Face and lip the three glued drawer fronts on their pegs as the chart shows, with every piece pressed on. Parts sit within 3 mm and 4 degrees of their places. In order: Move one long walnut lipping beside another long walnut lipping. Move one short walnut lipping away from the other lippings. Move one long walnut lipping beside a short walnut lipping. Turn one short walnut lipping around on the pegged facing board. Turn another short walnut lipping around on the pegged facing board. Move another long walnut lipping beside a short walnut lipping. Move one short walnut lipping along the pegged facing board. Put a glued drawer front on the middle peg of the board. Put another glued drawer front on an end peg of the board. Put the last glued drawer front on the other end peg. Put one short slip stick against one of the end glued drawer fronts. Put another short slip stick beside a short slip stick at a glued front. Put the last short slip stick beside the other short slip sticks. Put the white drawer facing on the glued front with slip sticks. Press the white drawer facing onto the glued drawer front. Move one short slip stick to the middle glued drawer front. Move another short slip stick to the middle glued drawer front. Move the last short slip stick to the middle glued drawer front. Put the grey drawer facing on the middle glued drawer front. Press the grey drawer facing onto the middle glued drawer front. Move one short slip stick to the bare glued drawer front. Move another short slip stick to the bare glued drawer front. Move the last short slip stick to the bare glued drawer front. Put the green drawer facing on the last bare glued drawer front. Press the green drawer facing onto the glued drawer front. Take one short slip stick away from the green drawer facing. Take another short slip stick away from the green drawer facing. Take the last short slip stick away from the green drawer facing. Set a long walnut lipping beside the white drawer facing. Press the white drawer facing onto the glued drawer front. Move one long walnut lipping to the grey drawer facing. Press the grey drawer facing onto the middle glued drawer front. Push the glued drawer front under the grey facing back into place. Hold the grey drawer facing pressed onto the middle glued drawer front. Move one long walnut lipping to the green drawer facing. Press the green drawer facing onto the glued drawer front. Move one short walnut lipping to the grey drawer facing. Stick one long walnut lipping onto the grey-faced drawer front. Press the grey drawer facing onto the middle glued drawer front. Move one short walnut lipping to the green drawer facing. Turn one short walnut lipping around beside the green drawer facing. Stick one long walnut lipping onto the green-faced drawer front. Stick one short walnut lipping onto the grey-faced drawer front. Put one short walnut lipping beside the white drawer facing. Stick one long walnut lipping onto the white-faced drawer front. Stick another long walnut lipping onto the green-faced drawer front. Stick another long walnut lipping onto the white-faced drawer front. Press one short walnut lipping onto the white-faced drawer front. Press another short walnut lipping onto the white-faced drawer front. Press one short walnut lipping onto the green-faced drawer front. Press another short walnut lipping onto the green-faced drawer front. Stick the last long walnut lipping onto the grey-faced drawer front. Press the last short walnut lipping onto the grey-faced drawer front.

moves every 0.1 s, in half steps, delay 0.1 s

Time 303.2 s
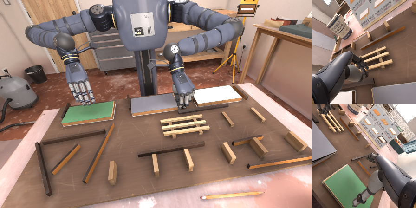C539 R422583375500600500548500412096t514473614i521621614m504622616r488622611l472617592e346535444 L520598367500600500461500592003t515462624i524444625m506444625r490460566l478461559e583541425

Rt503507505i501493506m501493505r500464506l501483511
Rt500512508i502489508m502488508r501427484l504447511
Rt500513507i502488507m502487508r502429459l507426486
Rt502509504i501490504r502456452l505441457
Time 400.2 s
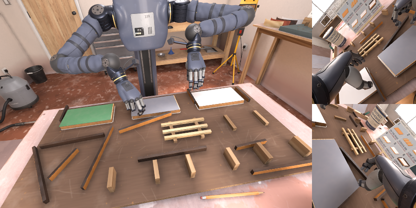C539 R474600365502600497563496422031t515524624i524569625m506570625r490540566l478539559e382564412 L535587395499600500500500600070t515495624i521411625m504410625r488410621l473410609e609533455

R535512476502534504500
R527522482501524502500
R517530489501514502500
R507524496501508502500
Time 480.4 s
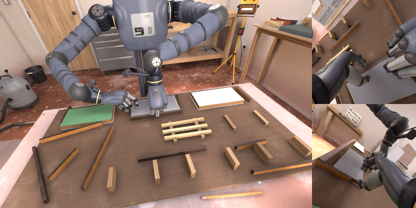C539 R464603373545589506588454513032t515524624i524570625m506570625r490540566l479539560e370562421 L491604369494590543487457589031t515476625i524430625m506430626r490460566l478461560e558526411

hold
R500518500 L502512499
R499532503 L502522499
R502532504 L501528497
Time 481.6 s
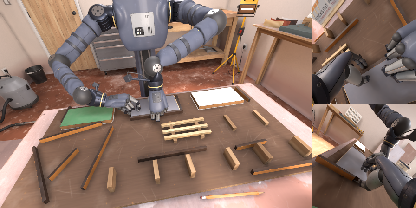C539 R466608373545589506588454513032t515523624i524570625m506570625r490540566l479539560e372565422 L491609369494590543487457589031t515476625i524430625m506430626r490460566l478461560e557530410

hold
Rt500501500
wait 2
R503500501
hold
R503500501t500502500
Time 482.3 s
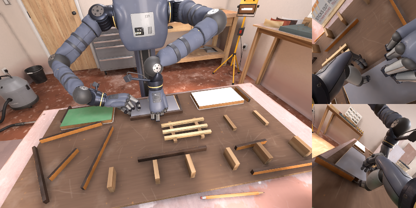C539 R466608374545589506588454513032t515523624i524570625m506570625r490540566l479539560e372565421 L491609369494590543487457589031t515476625i524430625m506430626r490460566l478461560e557530410

R502498499
hold
Rt500503500
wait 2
R503502501
hold
Rt500503499
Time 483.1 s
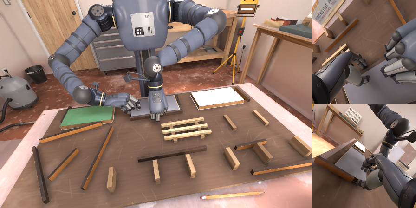C539 R466607373545589506588455513032t515523625i524570625m506570625r490540566l479539560e372565421 L491609369494590543487457589031t515476625i524430625m506430626r490460566l478461560e557530410

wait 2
R500508500t501503499
R499512498503500501500
R502512499
R504510500500500500500 L502502499
R507508501
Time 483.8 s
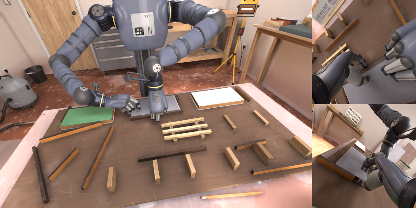C539 R466609373545589507588455512030t515525624i524570625m506570625r490540566l479539560e373565421 L491609369494590543487457589031t515476625i524430625m506430626r490460566l478461560e557530410

R509504500t500501500
hold
R504502500
hold
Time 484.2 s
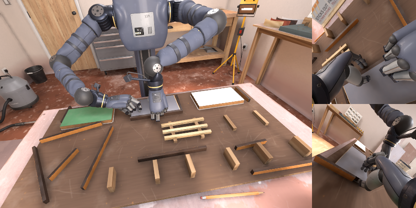C539 R467609373545589507588455513032t516523624i524570625m506570625r490540566l479539560e373566421 L491609369494590543487457589031t515476625i524430625m506430626r490460566l478461560e557530410

Rt499502500
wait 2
R503500501
R503498501
R502496499t500504500
R502494499
hold
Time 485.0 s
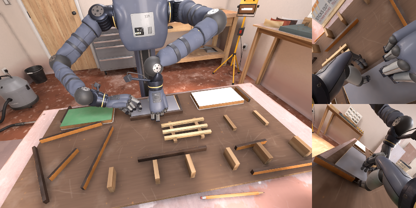C539 R467609374545589507588455513033t515522625i524570625m506570625r490540566l479539560e373566421 L491609369494590543487457589031t515476625i524430625m506430626r490460566l478461560e557530410

Rt500505499
hold
Rt500506499
Rt501506499
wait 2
R503502501t501506499 L501502506
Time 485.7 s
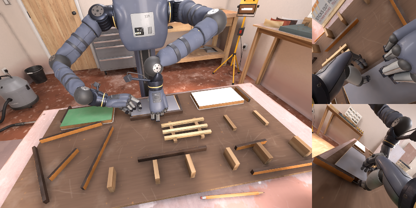C539 R467608373545589507588455513032t515523625i524570625m506570625r490540566l479539560e373566421 L491609369494590543487457589031t515476625i524430625m506430626r490460566l478461560e557530410

R503504501 L499502512
Rt501506499 L501502511
Rt501506499 L502502508
L501502506
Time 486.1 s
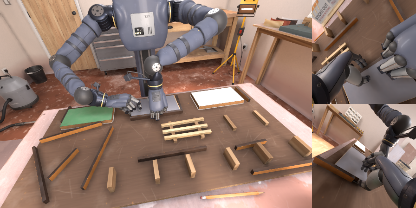C539 R467608373545589507588455513032t515523625i524570625m506570625r490540566l479539560e373566421 L491609371494590543487457589031t515476625i524430625m506430626r490460566l478461560e558530411

Rt501506499
hold
Lm500501499
hold
Rt501506498
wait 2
Rt500506499 L503502496i499501501
L503502492
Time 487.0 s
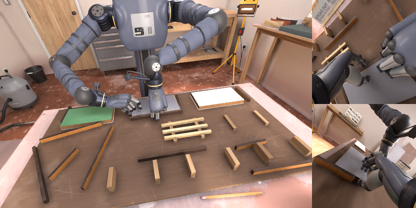C539 R467608373545589507588455513031t515524624i524570625m506570625r490540566l479539560e373566421 L491609371494590543487457589031t515476625i524430625m506430625r490460566l478461560e558530411

L502502490i500501500
L502502490
R503504501 L504502494
R503506501t501506500
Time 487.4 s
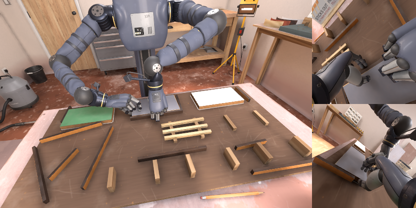C539 R467608373545589507588455513031t515524624i524570625m506570625r490540566l479539560e373566421 L491609369494590543487457589030t515476625i524431626m506430625r490460566l478461560e557530411

R503506501 L502502499
R502508499t501505500
R498508501
R496506500
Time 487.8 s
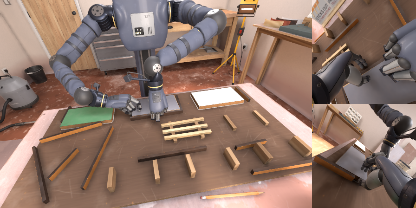C539 R467609373545589507588455513029t515526624i524570625m506570625r490540566l479539560e373566421 L491609369494590543487457589030t515476625i524431625m506430625r490460566l478461560e557530410

R491504500t500503499
R491504500t500501500
R493504499t500498500
Rt500496500
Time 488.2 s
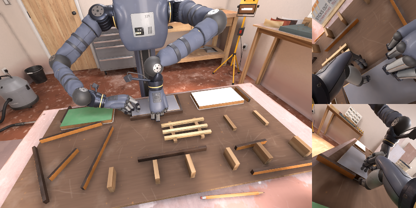C539 R465609373545589507588454513027t515529624i524570625m506570625r490540566l479539560e372566422 L491609369494590543487457589030t515476625i524431625m506430625r490460566l478461560e557530410

Rt500496500
hold
hold
R498482501e491484495 L501480502t500504500i500496500m500496501
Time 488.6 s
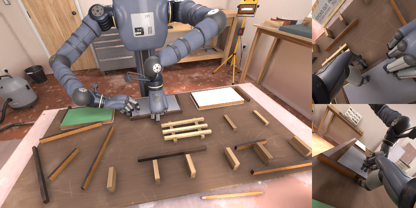C539 R465609373545589507588455513031t515525624i524570625m506570625r490540566l479539560e372566422 L491609369494590543487457589030t515476625i524431625m506430625r490460566l478461560e557530410

R494464501e482472495 L504460505497498499500
R482460509498500505500e474468502 L516464519490490498500i500496500m500496500
R468466522499500512500 L526480539483482497500
R450476538499500521500 L533490550479476494500
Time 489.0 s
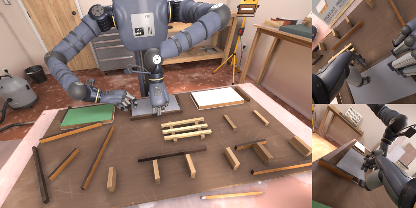C539 R462602374542590506589457513031t515524624i524570625m506570625r490540566l479539560e369562422 L493602371492592538482462591038t515480625i524427625m506426625r490460566l478461560e560526411

R431484551496500529500 L534494552477474493500
R423486557495500531500 L535498554476474492500e526474512
R422486560495500531500 L535500554477474489500
R422488560497498530500 L534502552477474489500
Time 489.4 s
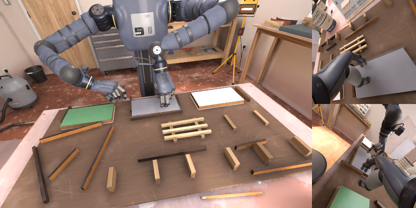C539 R446598385523597503596477514031t515524624i524570625m506570625r490540566l479539560e357550430 L500601382492598519463480591039t515480625i524426625m506426625r490460566l478461560e568521415

R428490557497498530500 L534506552479474488500
R440490547497500526500 L535508554480474487500
R457494534498500519500 L535510554480474485500
R477498518501500511500 L532512551479474484500e473512486
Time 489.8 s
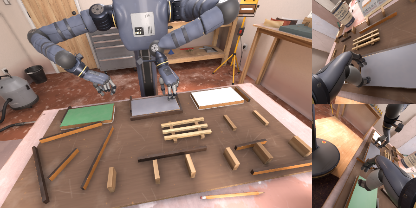C539 R430596397503600500599497514031t515524624i524570625m506570625r490540566l479539560e348539441 L508602394499600501445499583039t515480625i524426625m506426625r490460566l478461560e568521415

L530514548481476485500e464518486
L522512536484482486500e463518487
L513510522484488486500e462516485
R500502500 L505506511486494485500e461516488
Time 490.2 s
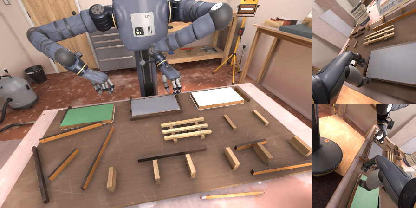C539 R429596398500600501599500514031t515524624i524570625m506570625r490540566l479539560e347538443 L514604403512598486433519572039t515480625i524426625m506426625r490460566l478461560e560526411

Re498492501 L500504504486498485500
L499504503487500486500
L499504503490500489500e465502492
L501504502495500494500
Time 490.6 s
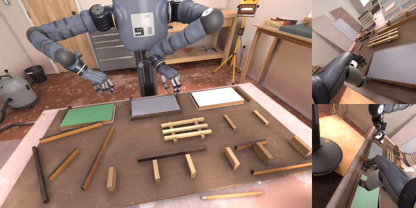C539 R428595398500600501599500514031t515524624i524570625m506570625r490540566l479539560e347537443 L514604403522595477435532569039t515480625i524426625m506426625r490460566l478461560e552529409

L502502499496500497500
L502504499499500498500e493494499
Le493492499
hold
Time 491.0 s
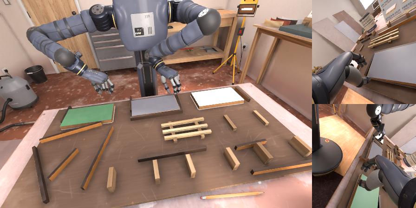C539 R428595398500600501599500514031t515524624i524570625m506570625r490540566l479539560e347537443 L515604403524594475435535568039t515480625i524426625m506426625r490460566l478461560e550528409

L500502500
hold
hold
L500516500
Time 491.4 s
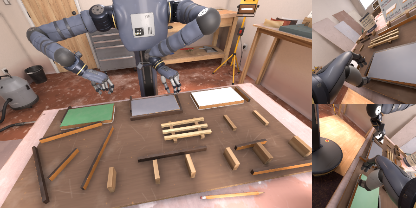C539 R428595398500600501599500514031t515524624i524570625m506570625r490540566l479539560e347538443 L515604403524594475435534568039t515480625i524426625m506426625r490460566l478461560e550528409

L500526500
R502502499 L502522499
L503510496
L503504496
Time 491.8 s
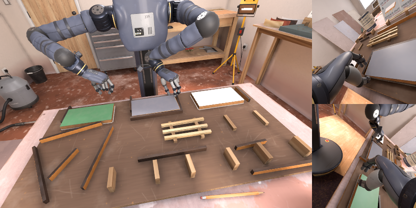C539 R428595398500600501599500514031t515524624i524570625m506570625r490540566l479539560e347538443 L514607403524594475435534568039t515480625i524426625m506426625r490460566l478461560e549531409

L503502496
hold
L501502497
L503502496
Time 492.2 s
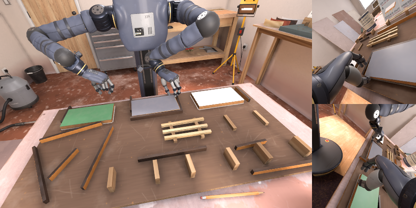C539 R428595398500600501599500514031t515524624i524570625m506570625r490540566l479539560e347538442 L515607402524594475435534568039t515480625i524426625m506426625r490460566l478461560e550530409

hold
hold
L501504497
hold
L502502499
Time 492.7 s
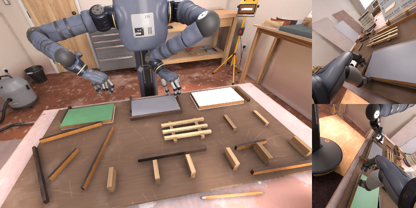C539 R428595398500600501599500514031t515524624i524570625m506570625r490540566l479539560e347538442 L515607402524594475435534568039t515480625i524426625m506426625r490460566l478461560e550530409

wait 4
L502504499
hold
hold
hold
L501502497
hold
hold
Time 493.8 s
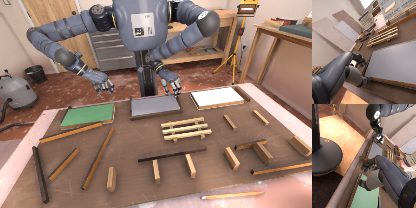C539 R428595398500600501599500514031t515524624i524570625m506570625r490540566l479539560e347538442 L515607401524594475435534568039t515480625i524426625m506426625r490460566l478461560e550530409

hold
hold
L502504499
Lt501500499
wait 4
L500496504
L499490507501502502500t501499501
L499484503502506504500
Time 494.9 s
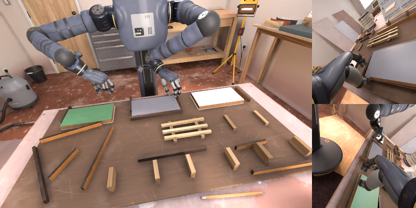C539 R428595398500600501599500514031t515524624i524570625m506570625r490540566l479539560e347538442 L515607402523594475436534568039t515481624i524426625m506426625r490460566l478461560e550530409

L497480495504510505500t500500501
L497488488510516506500
L494498483514524511500
L492504479515528513500e555480518
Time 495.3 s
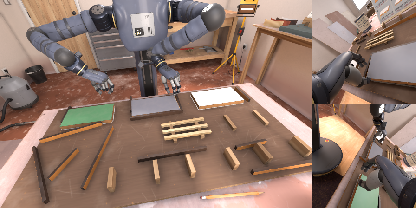C539 R428595398500600501599500514031t515524624i524570625m506570625r490540566l479539560e347538442 L514603401517596478441528576039t515480625i524426625m506426625r490460566l478461560e554525410

L492504479516530510500e556482519
L493506481516530510500
L490504480516528510500
L490504480517528507500
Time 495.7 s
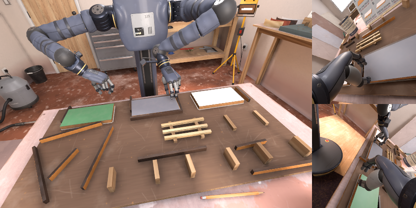C539 R429595398500600501599500514031t515524624i524570625m506570625r490540566l479539560e347537442 L511604396506599488458513590039t515481625i524426625m506426625r490460566l478461560e565521413

L490504480519528506500
L490506480519528506500e526472516
L493506481516526506500
L494510487511518504500
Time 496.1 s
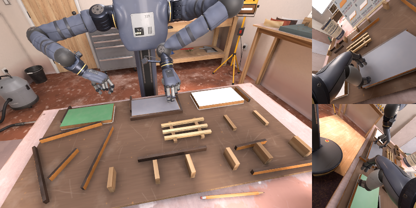C539 R429595398500600501599500514031t515524624i524570625m506570625r490540566l479539560e347537442 L509605393500600501478499598039t515481625i524426625m506426625r490460566l478461560e572516417

L496512491505510502500
L500510496503506501500
hold
L500506500
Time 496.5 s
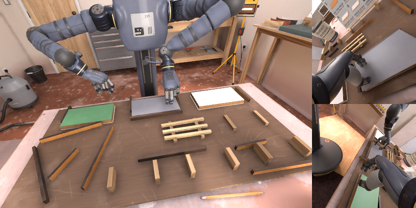C539 R428595398500600501599500514031t515524624i524570625m506570625r490540566l479539560e347537442 L508606391499600505486495599039t515481625i524426625m506426625r490460566l478461560e573515418

L500510500
L500514500
L500514500
L501514502
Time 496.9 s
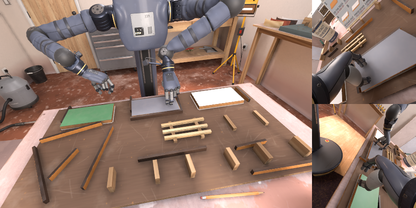C539 R428595398500600501599500514031t515524624i524570625m506570625r490540566l479539560e347537442 L508607391499600504486495599039t515481625i523427625m506426625r490460566l478461560e573516418

L501510502
L499498503
L491484500i501498501
L466484494i500499500e472482487
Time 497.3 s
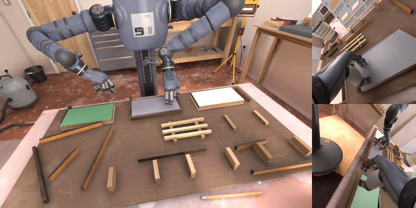C539 R428596398500600501599500514031t515524624i524570625m506570625r490540566l479539560e347537442 L507607391499600505485495599039t515481625i524426625m506426625r490460566l478461560e573516418

L441494493e443492474
L429500490i500501500e435500472
L433502490
L456510492
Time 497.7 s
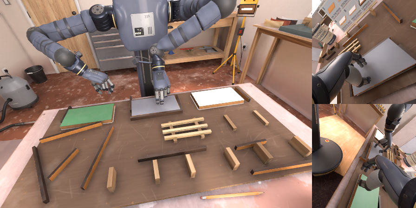C539 R428595398500600501599500514031t515524624i524570625m506570625r490540566l479539560e347537442 L495605389499600505486495599040t515481625i524426626m506426625r490460566l478461560e563515413

L483518497e486524494
L497520499e506530499
L502518499e512524501
L503514501e507512501
